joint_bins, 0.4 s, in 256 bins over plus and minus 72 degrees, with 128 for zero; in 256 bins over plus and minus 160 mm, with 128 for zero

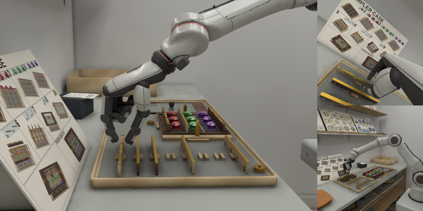R joints -16 28 84 -38 36 32, 793 172 67, 9 -1 -100, 99 -9 9, 4, tips 22 48 177, 22 85 178, 9 62 106, -14 57 94, -30 55 84. Torso joints 373. Base. Camera 765 954 332, -7 -97 -23, -100 7 2

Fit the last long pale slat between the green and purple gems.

128 130 130 127 124 131 7 128 128 128 128 128 128 128 128 128 128 128 128 128 128 128 128 128 128 128
